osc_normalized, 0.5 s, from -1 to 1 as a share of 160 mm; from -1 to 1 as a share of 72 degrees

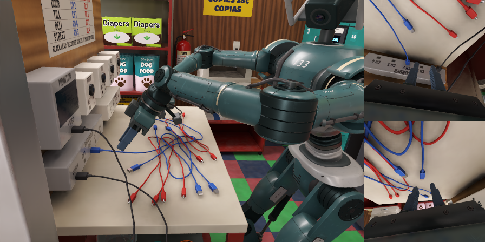R 539 -228 61, 17 -55 -82, 95 31 -1, 30. L 613 147 135, 57 -2 -82, 1 100 -2, 29. Base. Camera 509 766 456, -8 -92 -38, -100 7 4

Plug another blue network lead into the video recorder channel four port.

[0.003, -0.008, -0.093, 0.000, 0.000, -0.131, 0.46, 0.000, 0.000, 0.000, 0.000, 0.000, 0.000, 0.48, 0.000, 0.000, 0.000]
